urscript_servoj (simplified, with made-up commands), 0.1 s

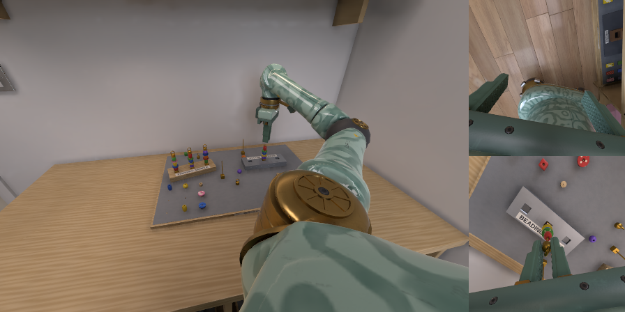R joints 112 115 -77 82 138 -142 -151, 198 -717 983, 0 0 -100, 16 99 0, 13. L joints 9 -1 -16 99 37 -117 55, 384 147 582, 0 0 -100, 0 -100 0, 110. Torso joints 229. Base. Head -74 32. Camera 140 -86 1285, 24 -82 -53, -96 -28 0
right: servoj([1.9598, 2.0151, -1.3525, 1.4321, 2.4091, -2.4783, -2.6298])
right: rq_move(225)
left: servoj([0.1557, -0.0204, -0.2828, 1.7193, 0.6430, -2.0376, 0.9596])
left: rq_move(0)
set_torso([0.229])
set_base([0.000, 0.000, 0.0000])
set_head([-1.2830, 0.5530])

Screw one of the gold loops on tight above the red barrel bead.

right: servoj([1.9980, 2.0225, -1.4079, 1.4418, 2.3645, -2.4335, -2.6577])
right: rq_move(255)
set_base([0.000, 0.000, -0.0004])
set_head([-1.2809, 0.5538])
